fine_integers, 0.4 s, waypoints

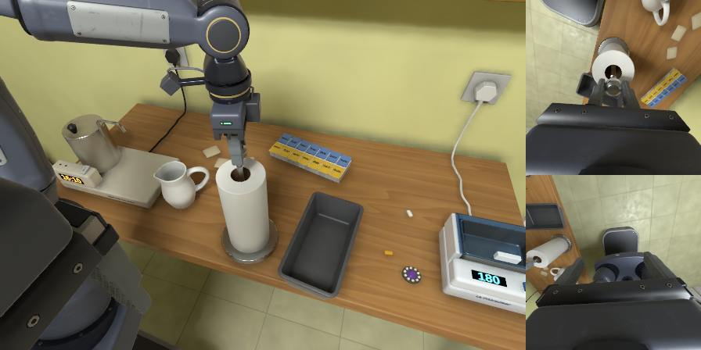R 369 75 485, 0 0 -100, 0 -100 0, 110. L 275 460 299, 0 0 -100, -31 95 0, 30. Camera 484 99 675, -28 62 -73, 93 36 -5
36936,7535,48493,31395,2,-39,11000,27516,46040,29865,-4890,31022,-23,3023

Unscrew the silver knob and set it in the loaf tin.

37000,7535,48464,31407,2,-22,11000,35001,49191,29158,286,31400,20,2358
